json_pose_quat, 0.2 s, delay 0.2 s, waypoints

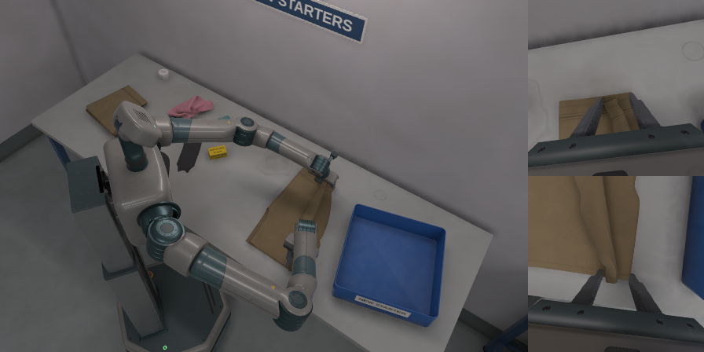R 526 -285 29, -8 -4 -100, 55 -83 0, 60. L 829 59 37, 38 25 -89, 54 -84 0, 60. Base. Camera 103 -942 1565, 24 58 -78, 93 -36 2
{"right": {"position": [0.526, -0.285, 0.029], "rotation": [0.010, 0.957, 0.288, -0.043], "gripper": 0.060}, "left": {"position": [0.829, 0.059, 0.037], "rotation": [0.067, -0.933, -0.276, -0.223], "gripper": 0.060}, "base": [0.000, 0.000, 0.000]}

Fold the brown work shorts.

{"right": {"position": [0.527, -0.287, 0.023], "rotation": [0.013, 0.958, 0.284, -0.041], "gripper": 0.057}, "left": {"position": [0.831, 0.059, 0.031], "rotation": [0.065, -0.932, -0.277, -0.223], "gripper": 0.057}, "base": [0.000, -0.001, 0.000]}
